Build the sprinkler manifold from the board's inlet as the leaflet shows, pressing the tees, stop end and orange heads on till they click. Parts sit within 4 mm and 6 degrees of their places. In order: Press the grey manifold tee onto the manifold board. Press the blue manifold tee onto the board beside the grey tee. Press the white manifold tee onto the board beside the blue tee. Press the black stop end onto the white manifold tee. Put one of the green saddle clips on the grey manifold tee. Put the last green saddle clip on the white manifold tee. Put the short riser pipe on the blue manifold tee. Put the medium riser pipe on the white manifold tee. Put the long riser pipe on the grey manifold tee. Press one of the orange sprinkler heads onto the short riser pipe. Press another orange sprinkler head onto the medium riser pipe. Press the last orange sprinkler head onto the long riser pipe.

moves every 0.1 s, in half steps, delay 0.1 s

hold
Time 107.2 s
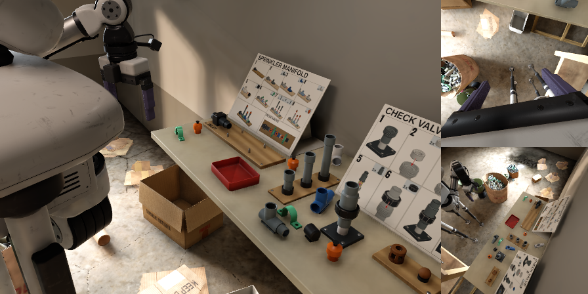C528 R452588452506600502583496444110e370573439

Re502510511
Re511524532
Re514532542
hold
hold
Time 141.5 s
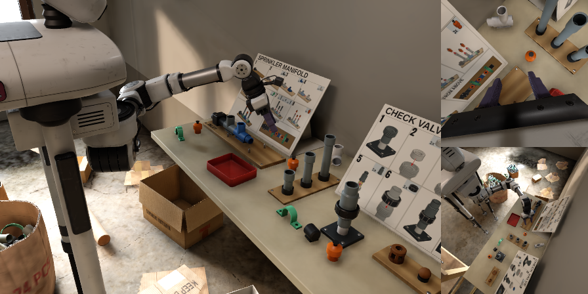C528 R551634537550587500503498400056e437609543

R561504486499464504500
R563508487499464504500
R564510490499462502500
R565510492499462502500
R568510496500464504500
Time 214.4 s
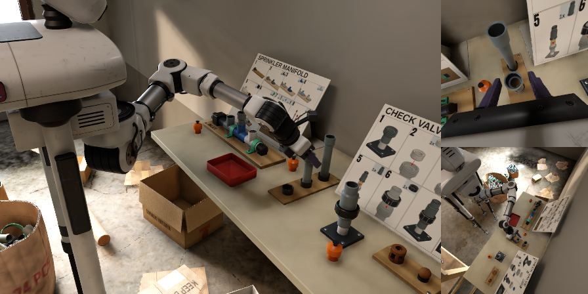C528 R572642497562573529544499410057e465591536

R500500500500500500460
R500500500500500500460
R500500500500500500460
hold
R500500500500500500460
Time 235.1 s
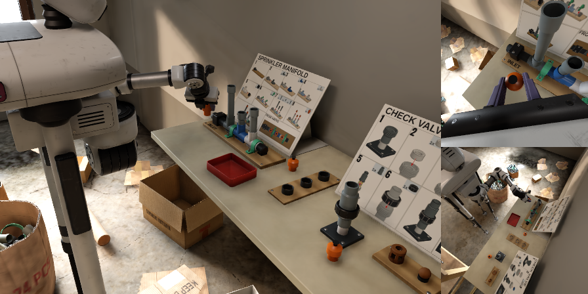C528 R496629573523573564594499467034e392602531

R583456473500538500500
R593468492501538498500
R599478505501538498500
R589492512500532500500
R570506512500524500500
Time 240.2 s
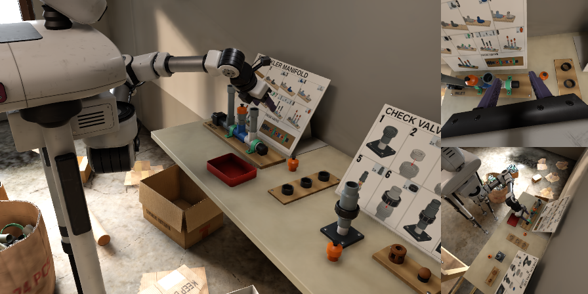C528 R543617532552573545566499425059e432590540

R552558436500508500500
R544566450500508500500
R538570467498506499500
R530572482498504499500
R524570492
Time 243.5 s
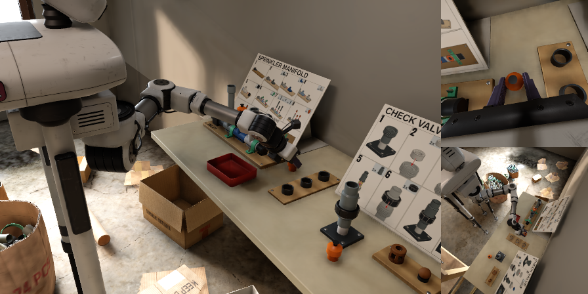C528 R566660523555573540560499420034e454609542

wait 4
R500472500
R500442500
R499422502
R499416504
R495410507
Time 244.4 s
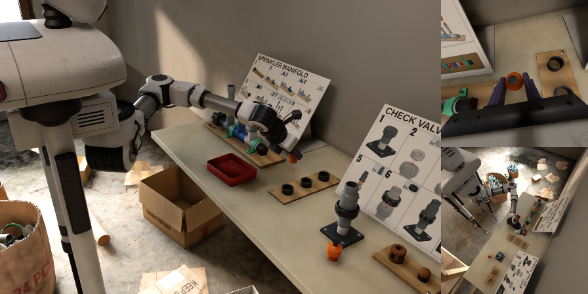C528 R565648524555573540560499420034e452601541

R489408513
R478412524500498500500
R467420537e454460498
R452436554500496500500
R439452567500494500500
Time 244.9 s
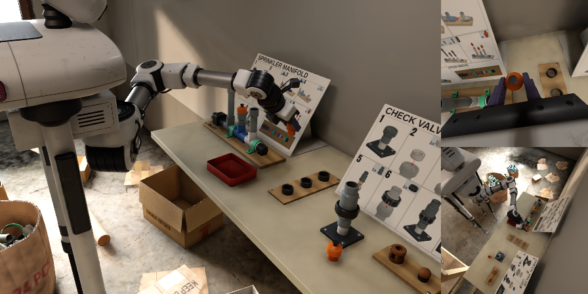C528 R560625530555573541561499420034e442591541

R432462573500492500500
R431464575500494500500
R432466573500494500500
R435472570500494500500
R446486559500494500500
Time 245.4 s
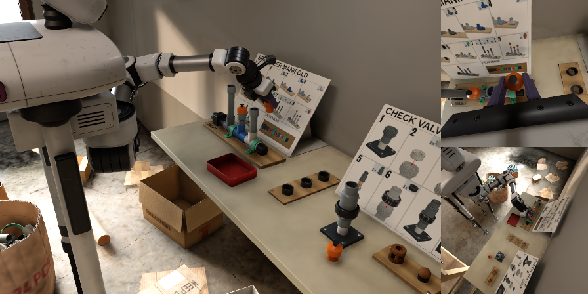C528 R540614551552573544566499425034e422591540

R457498546
R475510527500498500500
R489514513
R497512503
hold
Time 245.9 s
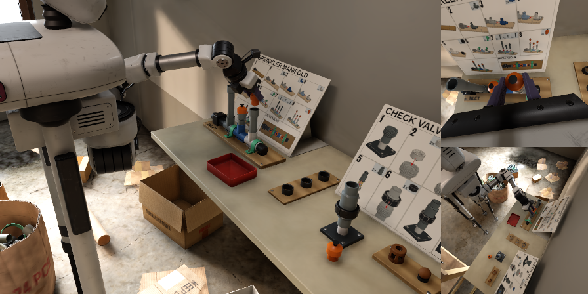C528 R534615557551573545567499426034e416594539

hold
hold
hold
R500512500
R500524500502500501500
R500530500
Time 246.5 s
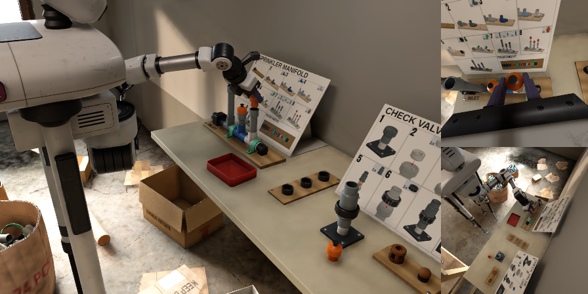C528 R534618557551573546567499426034e415595539

R500530500
R500530500
R500532500
R500528500
R501528498
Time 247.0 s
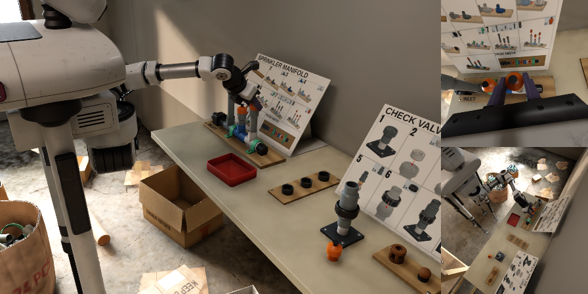C528 R533624557552572547567500426034e415598540

R502530501
R502528501
R502520501
R502514501
R502508501
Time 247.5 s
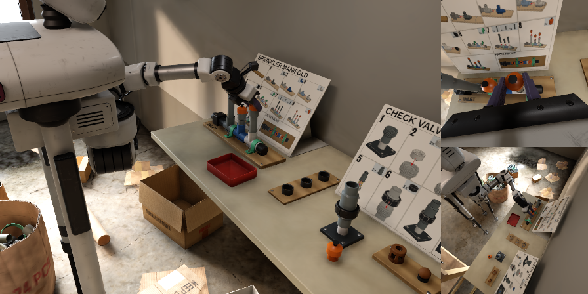C528 R534624557552571547567499426034e414598540

R500506500
hold
R501504498
hold
hold
R500504500497500501515
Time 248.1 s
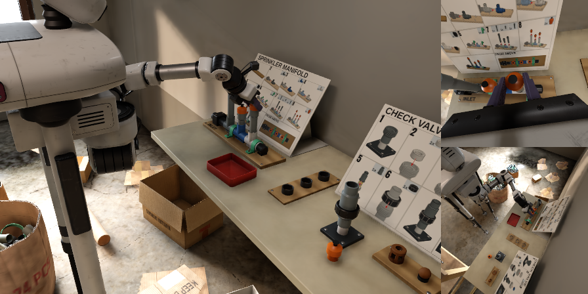C528 R534624557552572546567500426034e415598540

hold
hold
hold
hold
hold
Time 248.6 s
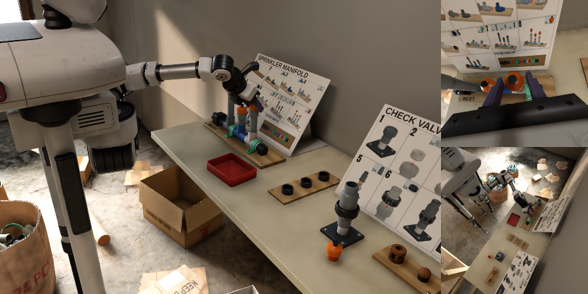C528 R534625557551573546567499426049e415598540

R499496497
R491478490
R482458480500500500510
R479446458500502500500
R486448435500506500500
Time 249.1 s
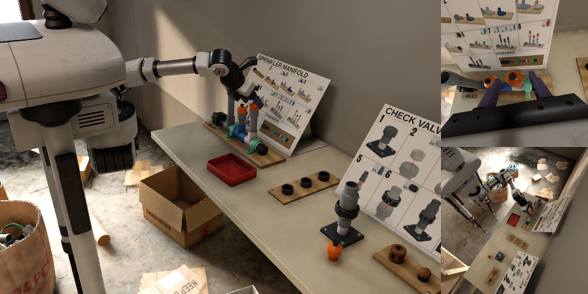C528 R531617553552573545567499425059e413594538

R499468416500508500500
R513494402500510500500
R524516396500512500500
R529526395500514500500
R531530396500514500500
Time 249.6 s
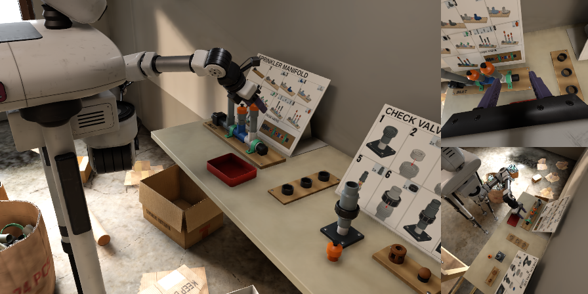C528 R535617524556572540558500419059e419589539

R531530396500514500500
R531530396499514502500
R529530395499514502500
R529532395498512499500
R531532396498512499500
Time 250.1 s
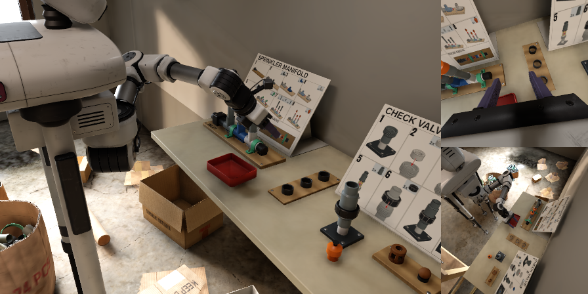C528 R543625496561573532548499412059e439586539

R531530396500514500500
R531530396500514500500
R529530395500514500500e598486473
R529530395500514500500
R529530395500514500500
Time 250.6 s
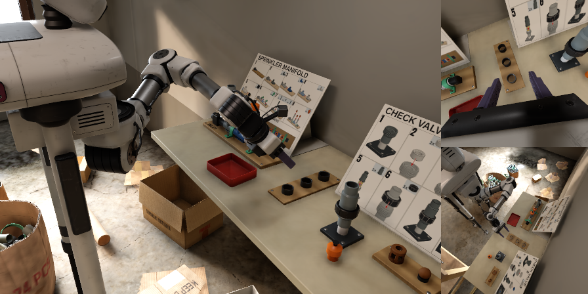C528 R551633469564573525537500407059e465583533

R529530395498514499500
R529530395498514499500
R529530395500514500500
R529532395500514500500
R531532396500512500500
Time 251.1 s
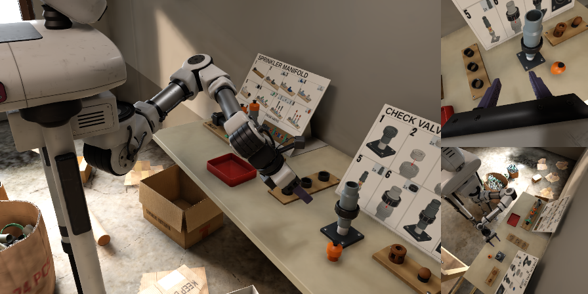C528 R558641443566573517526499403059e492584519

R529532400498512499500
R528532408498512499500
R528532425500510500500e551514444
R526532443500508500500
R520526469
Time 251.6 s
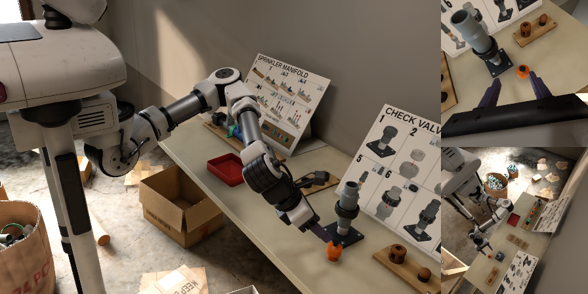C528 R566649421568573511517499401059e509589502

R513518488500504500500
R508508496
hold
hold
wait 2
R510516502498500499500
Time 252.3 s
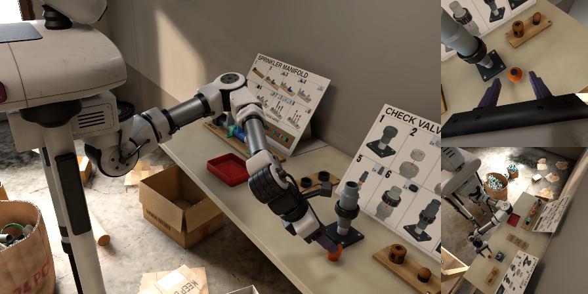C528 R568652420568573510515499401059e510591501

R520530503
R525536503
R523532502
R516524502
R512514502
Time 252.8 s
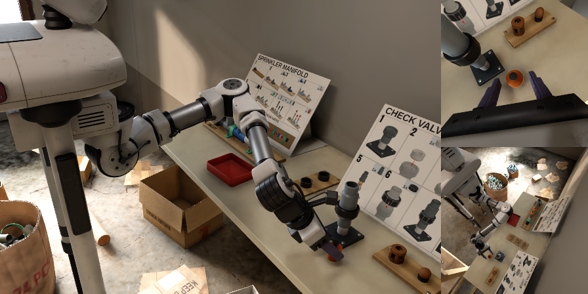C528 R573660420568573509516498401059e512596500

R506506500
hold
R500500500
R500500500500500500460
R500500500500500500460
R500500500500500500460
hold
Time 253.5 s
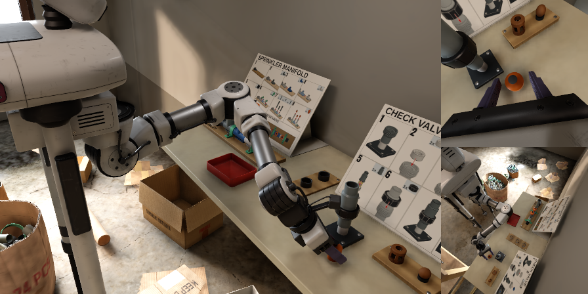C528 R574660420568573509515498401059e512597500

hold
R500500500500500500460
R500500500500500500465
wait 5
R495474509
R487448523499498502500
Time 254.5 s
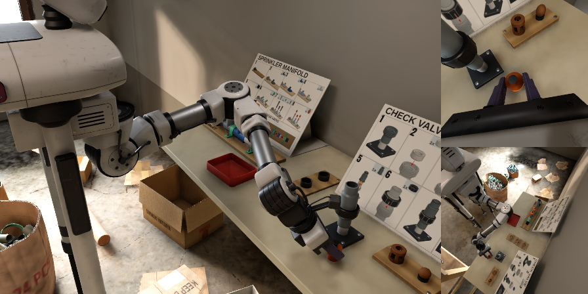C528 R574660421568573509515498401034e511596501

R472438545499496502500
R460446566500496500500e444458558
R452456582500496500500
R449462590500494500500
R448468592500492500500
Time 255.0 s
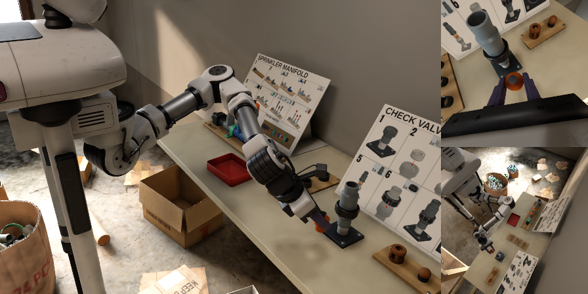C528 R564646436567573511518498402034e495586517

R448470594
R450470594502494501500
R451470597500492500500
R453470598500492500500e380492551
R454470598500494500500e372496544
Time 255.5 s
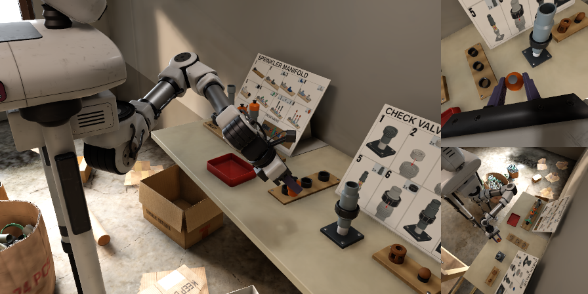C528 R550638462567573515525498403034e466584533

R454470598500494500500
R456470599499494502500
R458470600500494500500
R460470600502494501500
R462472601502494501500
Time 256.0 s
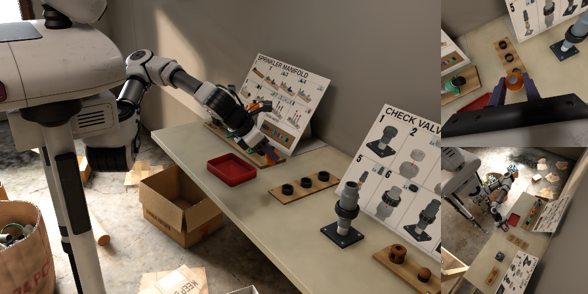C528 R538629491566573519530498405034e432587540

R464472602500492500500
R466470602500492500500
R468470603500494500500
R468472603500494500500
R469472604500494500500
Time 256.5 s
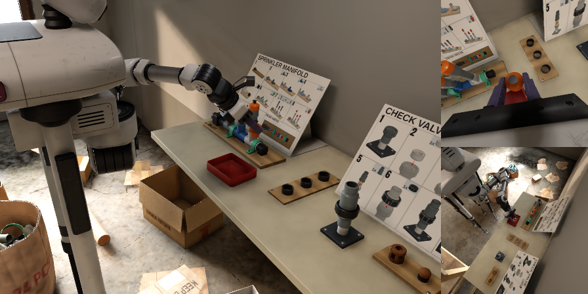C528 R529621515565573523535498406034e407594537

R471470605500494500500
R473470605500494500500
R475472606502492501500
R476472604502492501500
R478472605500494500500
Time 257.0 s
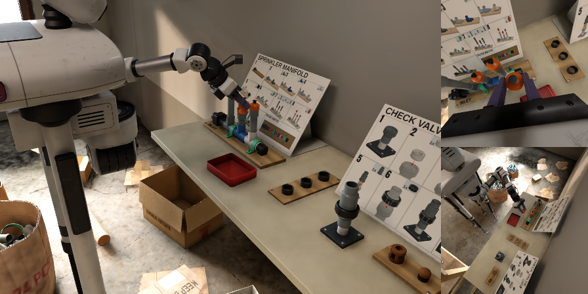C528 R522614543563573527541499409034e398598534

R480472606500494500500
R481472606501494498500
R482472604503494499500
R484476601502494501500
R486480595500494500500
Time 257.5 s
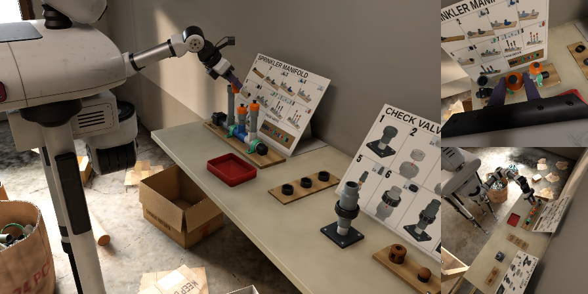C528 R517606572562572530545499411034e400598534

R489490581500494500500
R490500567
R493508542502496501500
R497512520
R500508506
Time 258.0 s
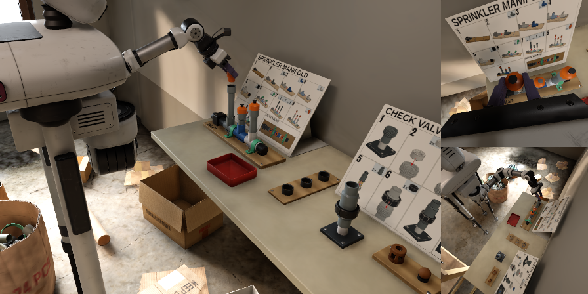C528 R514605589561573533548499413034e403599536

hold
hold
hold
hold
R503512499501500498500
R503524497
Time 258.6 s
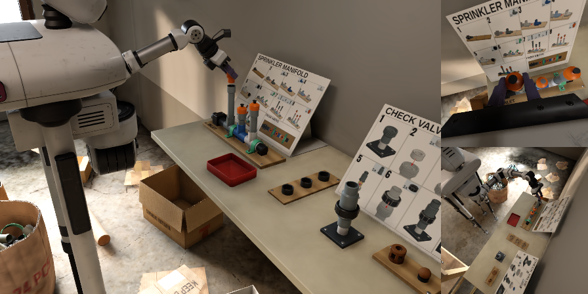C528 R514606589561572533549499413034e402600536

R501530498501500498500
R500528500
R500530500
R500530500
R500528500
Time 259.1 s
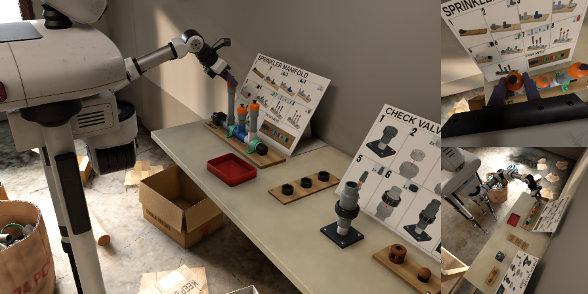C528 R514613589562571534549499413034e401604536

R500530500
R502530501
hold
R504522501
R504514501
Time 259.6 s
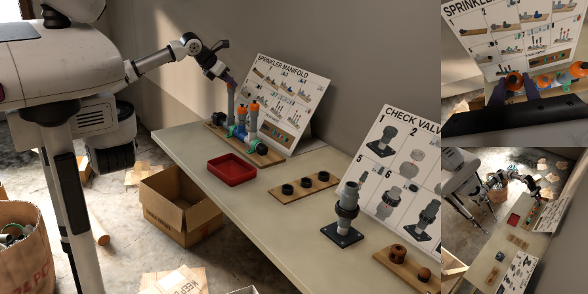C528 R514614589563570535549500413034e400605535

R504510501
R502506501
hold
hold
R501506498497500501515
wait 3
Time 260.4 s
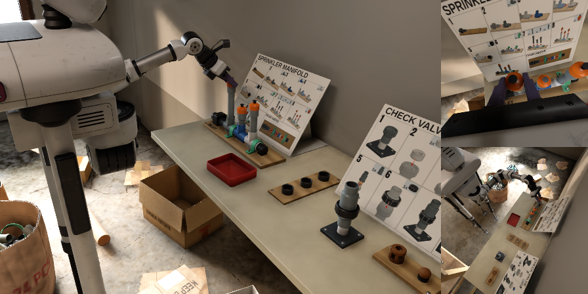C528 R514614589562571534549499413034e400605535

hold
hold
R496490499
R489476494
R477458487
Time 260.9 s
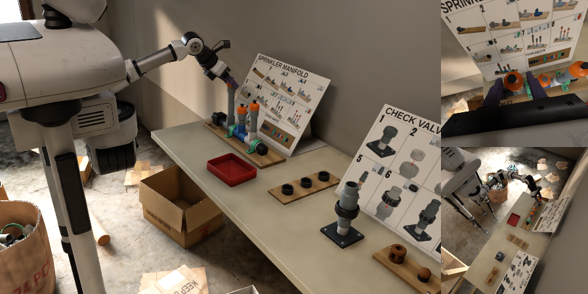C528 R514613589562571533549499413049e400604535

R465444480
R458438480
R458440480
R463448480
R470458482
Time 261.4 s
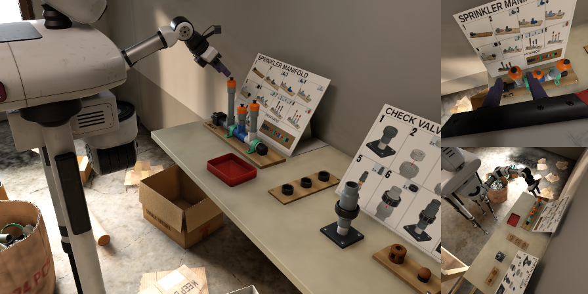C528 R504599584562571533549499413049e393597531

R478470490
R486482492
R493490497
hold
R500500500
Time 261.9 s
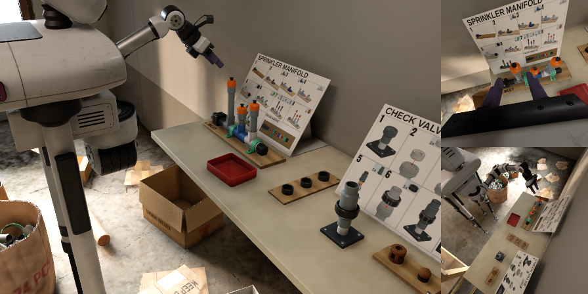C528 R500593581562571533549499413049e391595529

hold
hold
hold
hold
hold
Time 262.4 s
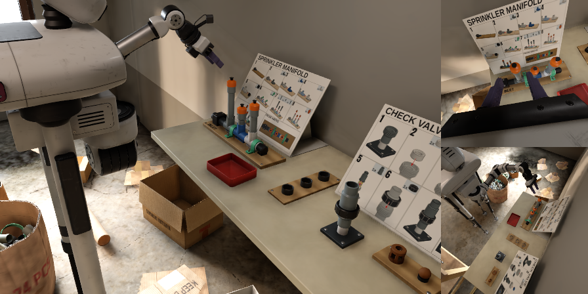C528 R500593581562572533549499413049e391595529

hold
hold
hold
hold
hold
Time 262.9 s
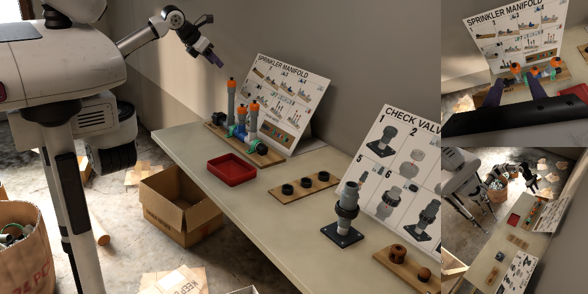C528 R500593581562572533549499413049e391595529

done
